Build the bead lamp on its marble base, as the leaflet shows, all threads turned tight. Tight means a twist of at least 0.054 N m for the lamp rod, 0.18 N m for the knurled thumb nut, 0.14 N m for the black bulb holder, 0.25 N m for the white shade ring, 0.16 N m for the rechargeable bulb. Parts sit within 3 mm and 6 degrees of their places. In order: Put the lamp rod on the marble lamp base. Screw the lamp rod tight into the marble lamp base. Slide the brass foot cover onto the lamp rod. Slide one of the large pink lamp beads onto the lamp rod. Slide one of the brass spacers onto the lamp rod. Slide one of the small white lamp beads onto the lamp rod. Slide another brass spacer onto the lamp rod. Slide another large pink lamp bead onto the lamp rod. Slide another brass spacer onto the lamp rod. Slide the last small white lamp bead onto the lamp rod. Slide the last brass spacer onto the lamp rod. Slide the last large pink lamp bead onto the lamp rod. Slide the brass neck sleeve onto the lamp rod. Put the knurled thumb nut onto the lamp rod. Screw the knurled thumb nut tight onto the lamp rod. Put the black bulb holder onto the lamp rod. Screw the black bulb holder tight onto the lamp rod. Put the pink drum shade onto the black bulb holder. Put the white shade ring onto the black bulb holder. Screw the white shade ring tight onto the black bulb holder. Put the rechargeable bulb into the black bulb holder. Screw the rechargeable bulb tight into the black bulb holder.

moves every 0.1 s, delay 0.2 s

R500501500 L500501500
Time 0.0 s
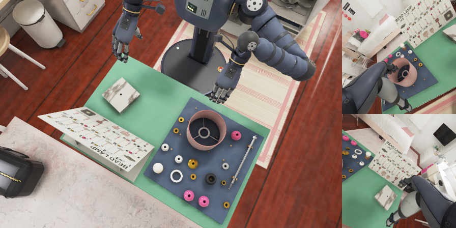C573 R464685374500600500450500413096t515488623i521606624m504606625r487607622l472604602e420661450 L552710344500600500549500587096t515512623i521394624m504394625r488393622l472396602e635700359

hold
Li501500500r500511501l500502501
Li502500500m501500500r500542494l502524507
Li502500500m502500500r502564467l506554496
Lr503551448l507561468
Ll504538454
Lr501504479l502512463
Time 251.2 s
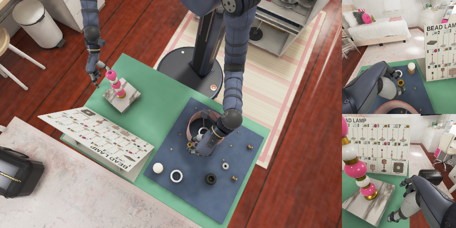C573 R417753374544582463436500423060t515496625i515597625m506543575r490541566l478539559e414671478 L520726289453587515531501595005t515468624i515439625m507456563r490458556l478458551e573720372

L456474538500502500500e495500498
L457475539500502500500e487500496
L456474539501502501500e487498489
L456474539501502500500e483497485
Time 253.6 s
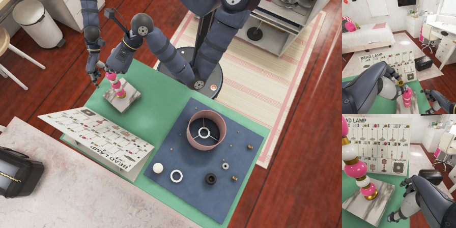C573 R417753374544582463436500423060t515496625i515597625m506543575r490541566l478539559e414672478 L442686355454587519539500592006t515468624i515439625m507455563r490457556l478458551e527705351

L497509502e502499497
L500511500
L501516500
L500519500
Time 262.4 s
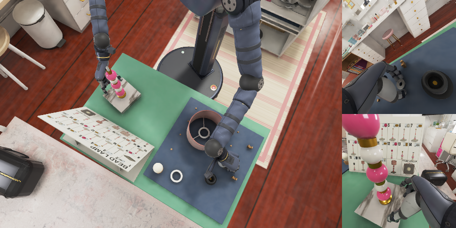C573 R430754364544582463436500423060t515496625i515597625m506543575r490541566l478539559e420682474 L566764268499600500408499538029t515477625i524434625m506434625r490460566l479461560e584704347

R505513496 Lt500497499i500506500m501500500
R502511498 L501504501t501493498i499502499m500501499
R500511499 L501494501t501487497i499503498m500504498r500500498l500500498
R500510499 L499481502t502482496i499505498m499507497r500500497
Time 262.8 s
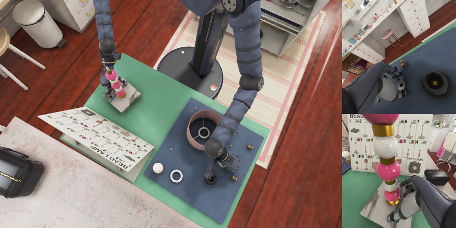C573 R435758361544582463436500423060t515496625i515597625m506543575r490541566l478539559e424688470 L566764268499600500408499538025t515477625i524438626m506436626r490460566l479461560e584704347

R500510500 L489468505t501485497l501500497
R501513501t499502500 L477463511t501489498i499505499m500506498r500500497
R501513501t498503500 L464462516t500489497i499506498m500507497r500500497l501499497
Rt497504500 L459466518t500487497r500500497e489500493
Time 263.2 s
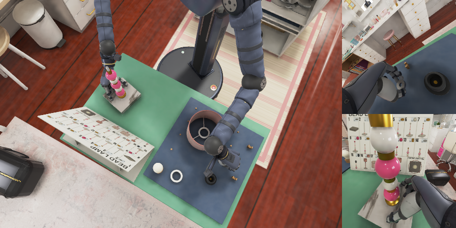C573 R434760360544582463436500423062t517494624i516597626m506543575r490541566l478539559e424688469 L564755270500600500408500538022t515474625i524437625m506436625r490460563l479461557e585704347

Ri498501500e502503500 L467477514500501500500t501485496i499507498m500508497r500500497l500500498
Rt496505500 L480487508t501484496r500500497l500500498
Rt495506500i497501499 L485492504l500500498
Rt494506501 L481491501500502501500t500489498i499504499m500506498r500499498l500499498e511473475
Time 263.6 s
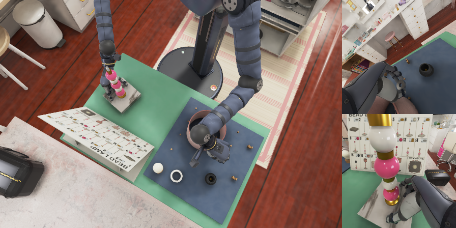C573 R434760360544581463436499423062t518494624i516597626m506543575r490541566l478539559e424688469 L550741277500600499408500539022t515474625i524438625m506436625r490460560l479460554e582704345

Rt494507501 L485493503501501500500l500499498e526450461
Rt494507501 L494494506r499499498e518461471
Ri497501500 L492494506t501486496i499506498m499507497r499499499l500499499e505479484
Rt493509501 L485491506t501488497i499505498e500477483
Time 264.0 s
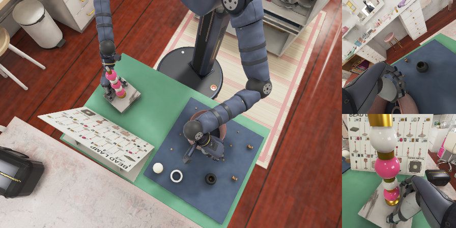C573 R434760360544581463436499423062t517493624i516597625m506543575r490541566l478539559e424688469 L544738279500600499408501540023t515475625i524438625m507436625r490459557l479459552e586694337

L477484508r500498499e496463474
L470479512m500507498e490455470
Rt493509501 L468477513501501500500t501486497e485454471
Rt493510501 L469477513t501485496i499506498m500508497e481456475
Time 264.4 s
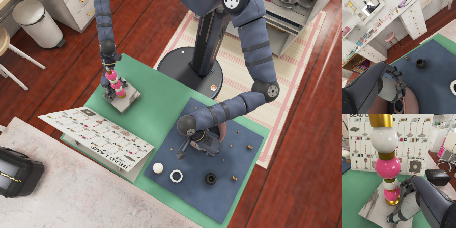C573 R435760360545581463436500423062t516494624i515597626m506543575r490541566l478539559e424688469 L537731283500600499408500540022t515474625i524438625m506436625r490458556l478458551e586683328

L469477513e478461480
Ri498500499 L467476514e475462483
Rt493511501 L465475515e470462485
L464474515501501500500e468463488
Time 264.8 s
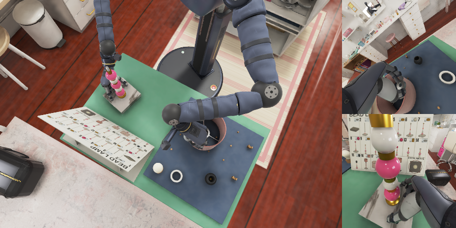C573 R435760360545581463436500423061t516494624i515598626m506543575r490541566l478539559e424688469 L524721290500600499409500540022t515474624i524438625m506436625r490457556l478458551e578665318

L460472517e464463491
Rt492512501 L456469519e458462494
Re504506502 L453467522500501500500t500489497i499504499m500507497e455462498
Rt492513502i498498501 L453468525e453464503
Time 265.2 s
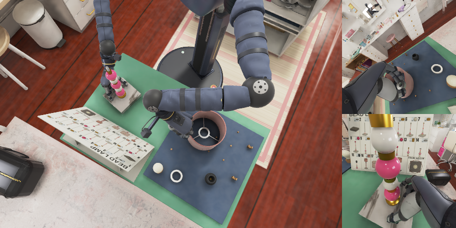C573 R435760360545581463436500423062t516495624i515598625m506543575r490541566l478539559e424687468 L508708297500600500409500541022t515474624i524438625m506436625r490457556l478458551e564650313

Ri499498501 L453472529e453467507
L453475532501501500500t500487497i499505499e451468512
Rt492513501 L453479535t500489498i499504499m500506498e449465518
L454482538501501500500e451461524
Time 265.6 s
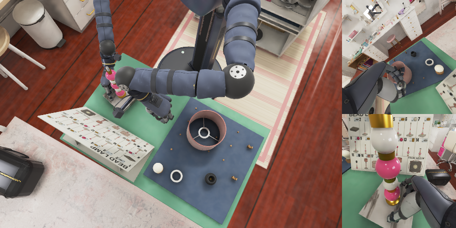C573 R435760360545581463436500423061t516495625i515598625m506543575r490541566l478539559e424687468 L489695310500600499409500542023t515475624i524438625m506436625r490457556l478458551e545635314

Rt492513500i499498500 L456485542500501500500e450460531
L458488544500501500500t500488497m500507497e451461538
Rt492514500 L459491545501501500500t500486497i500505499e453463545
L459493546501501500500t501485496i499506498m499508496e457477543
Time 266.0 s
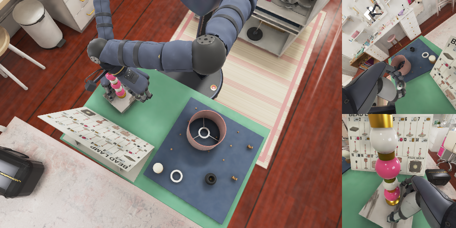C573 R435760360545581463436500423061t516495624i515598625m506543575r490541566l478539559e424687468 L470686327500600499410500544023t515475625i523438625m506436625r490457556l478458551e523619324

L460495547t501484496e461493538
Ri499497501 L461497547501501500500m499509497e464500538
Rt492515501i499496501 L464498544e468501539
Rt491515501 L468499539500501500500e472504536
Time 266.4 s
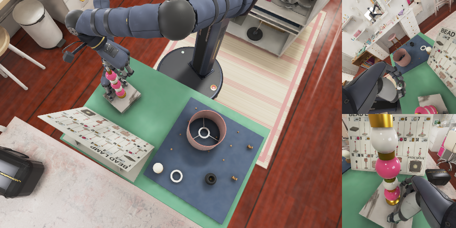C573 R435760360545581463436500423061t516495624i515599625m506543575r490541566l478539559e424687468 L453683348500600499410500544022t515474624i523438625m506436625r490457556l478458551e504610342

L477506526e481506526
Rt491515501 L488517511t500487497i500505499m500508497e490506514
Rt491516501i499496501 L496518501t500488497i500504499m500507497e496504505
Lt500489498
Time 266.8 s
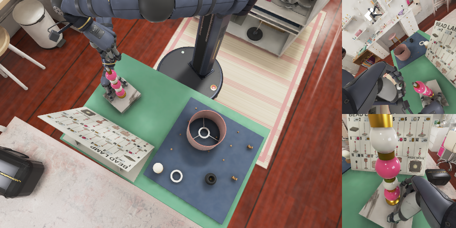C573 R435760360545581463436500423061t516495624i515598625m506543575r490541566l478539559e424687468 L442683363500600499411501545022t515474624i523438625m505436625r490457556l478458551e491612357

Ri499495500
Rt491516501 L498502498
hold
Rt490516501
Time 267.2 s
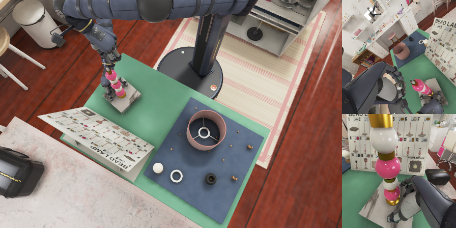C573 R435760360545581463436500423061t516495624i515598625m506543575r490541566l478539559e424687469 L442686364500600499411500545022t514475625i524438625m505436625r490457556l478458551e490614358

Rt490517501
hold
Ri498494501
L498503496
hold
Ri499493502 L498503497
hold
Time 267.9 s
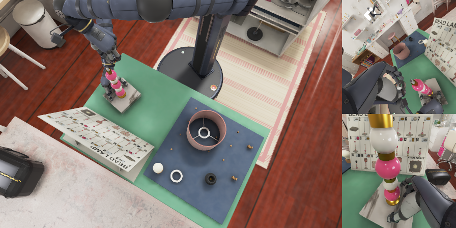C573 R435760360545581463436501423061t515495624i515598625m506543575r490541566l478539559e424687468 L441686363500600499411500545022t514475625i524438625m505436625r490457556l478458551e490614358

hold
hold
Ri499493501
hold
hold
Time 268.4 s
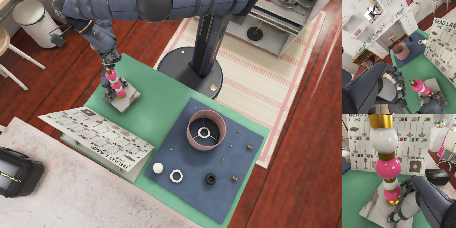C573 R435760360545581463436500423061t515495624i515598626m506543575r490541566l478539559e424687468 L441686363500600499411500545022t514475625i524438625m505436625r490457556l478458551e490614358

L495503490e501505495
L492505482e500512492
Rt490517500 L491507481501500500500e500513492
L493509486e501511494
Ri500493500 L496510492e500508496
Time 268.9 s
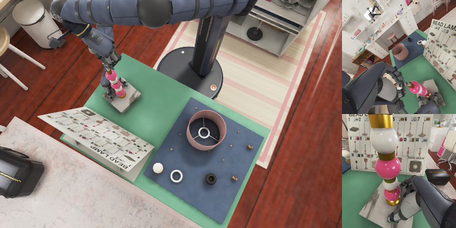C573 R435759360545581463436500423060t515495624i515597626m506543575r490541566l478539559e424687468 L440687359500600499411500545022t514475625i524438625m505436625r490457556l478458551e490617356

L498512496e500509496
L498513498e500509496
Rt490517501 L499513499e500509496
L499511498e499508497
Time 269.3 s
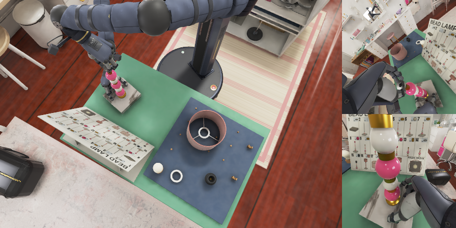C573 R435760360545581463436500423060t515495624i515596625m506543575r490541566l478539559e424687468 L439691357500600500411500545022t514475625i524438625m505436625r490457556l478458551e489622354

Ri499495501 L498509498e500508497
Rt490518501
Lt501487497i499504499
R499514501i499495501 Lt501485496i499505499m501508497
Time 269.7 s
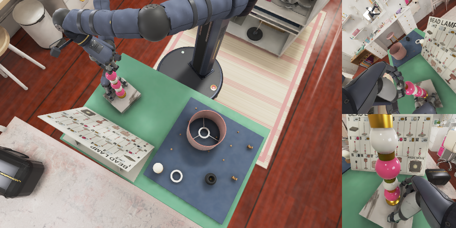C573 R435760360545581463436501423059t515496624i515596625m506543575r490541566l478539559e424687468 L438694357500600500411500545022t514475625i524438625m505436625r490457556l478458551e489626353

Rt490517500 Lt501484496
L499505498500504500500t501482495i498507498m500510496
Rt489516500i498495501 L498505498500524500500t501480494i498508497m499511495
L497505498500545500500t501479494
Ri498496501 L497505498500556500500t500479494i499508497
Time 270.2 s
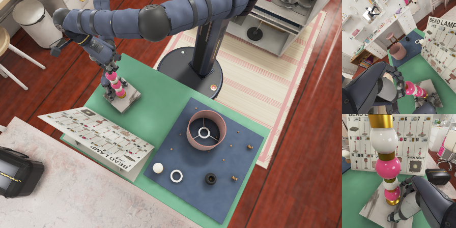C573 R435759360545581463436501423059t515496624i515597625m506543575r490541566l478539559e424687468 L438694357500600499412500547022t515474625i524438625m507436625r490457556l478458551e489626352

L498504498500558499500m500511496e522485477
L497504499500558499500e525486475
Ri499496501 L497504499500558499500e529485474
L498504499500559500500e534486472
